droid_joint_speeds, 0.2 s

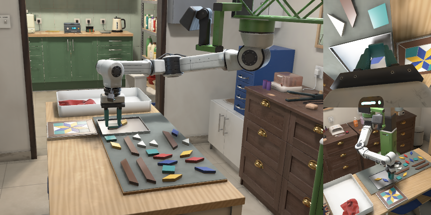R joints -12 77 -79 70 -106 95 -67, 704 444 59, 0 0 -100, 54 84 0, 40. Torso joints 387. Base. Camera -450 1380 565, 66 -70 -28, -72 -69 2

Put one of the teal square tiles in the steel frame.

[0.09, -0.02, -0.04, -0.04, -0.01, -0.06, -0.27, 0.61, 0.000, 0.000, 0.000, 0.00]
